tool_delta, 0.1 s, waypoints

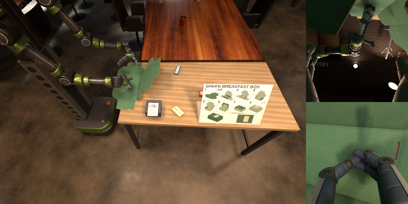R -271 999 868, 31 92 22, 13 19 -97, 0, tips 0 -1 143, 12 1 144, -12 -1 141. L -290 885 1024, -11 11 -99, 99 -3 -12, 126, tips 0 85 139, 12 -84 141, -12 -84 141. Base. Camera 1817, -6 82 56, 100 7 0

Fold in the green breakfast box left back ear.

R492501508499500500500t500518489i500488493m500490497 L504500500t500500501i500500500m500500500 B500500500
